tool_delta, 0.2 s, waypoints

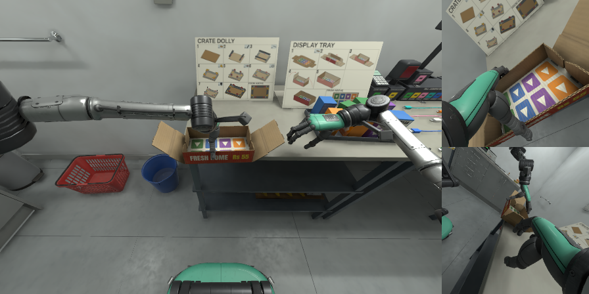R 284 383 370, -41 91 1, -91 -41 2, 62, tips 15 9 125, 24 86 125, 6 85 125, -10 40 66, -21 39 59. L -24 390 381, 1 100 -1, -3 -1 -100, 96, tips 15 28 114, 20 -125 111, 4 -123 114, -13 -122 111, -28 -116 93. Base. Head 0 38. Camera 437, 0 74 67, 100 0 0

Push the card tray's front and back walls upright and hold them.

R493501502498501500501t500500500i500500500m500500500r500500500l500500500 L500501502499500500500t499490505i501508505m501505502r500501501l500501501 B500500500
